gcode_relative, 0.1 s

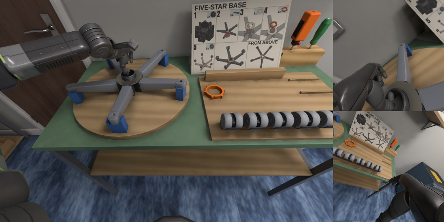R 328 -360 254, 0 0 -100, 100 0 0, 96, tips 15 -12 123, 21 106 124, 4 106 125, -13 107 122, -28 104 102. L 616 406 98, 18 4 -98, -95 -25 -19, 25, tips 16 -19 107, 16 -75 108, 6 -43 74, -10 -40 65, -22 -40 59. Base. Head 22 39. Camera 161 32 430, 60 29 -75, 36 -93 -7

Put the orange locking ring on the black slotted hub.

T2 G91 G1 X1.1 Y-5.8 Z10.5 A0.0 B0.1 C0.2 S41.8
T2 M100 (thumb) -0.1 3.9 6.3
T2 M100 (index) -0.1 -5.4 7.4
T2 M100 (little) 0.8 1.0 0.7
